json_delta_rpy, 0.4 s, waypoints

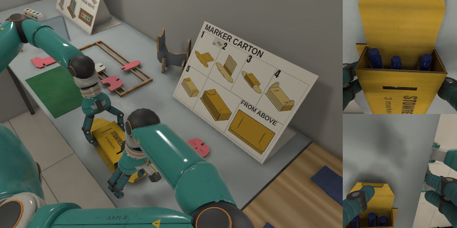R 340 -160 53, -17 16 -97, -98 -11 15, 65, tips 0 -42 145, 12 41 147, -12 40 147. L 400 46 27, -5 -38 -92, 99 -13 0, 80, tips 0 49 145, 12 -49 146, -12 -48 146. Base. Camera 158 -535 712, 47 52 -71, 74 -68 -1

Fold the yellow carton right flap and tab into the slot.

{"right": {"position": {"x": -5.5, "y": -1.0, "z": -1.7}, "rotation": {"roll": -1.0, "pitch": 3.3, "yaw": -11.6}, "thumb": {"thumb_x": 0.0, "thumb_y": -0.3, "thumb_z": 0.0}, "index": {"index_x": 0.0, "index_y": 0.4, "index_z": 0.0}, "middle": {"middle_x": 0.0, "middle_y": 0.4, "middle_z": 0.0}}, "left": {"position": {"x": -0.2, "y": -0.7, "z": -1.9}, "rotation": {"roll": -0.1, "pitch": 0.1, "yaw": 0.0}, "grip": 0.52, "thumb": {"thumb_x": 0.0, "thumb_y": -17.3, "thumb_z": -0.9}, "index": {"index_x": 0.0, "index_y": 12.1, "index_z": 0.5}, "middle": {"middle_x": 0.0, "middle_y": 13.6, "middle_z": -0.7}}}
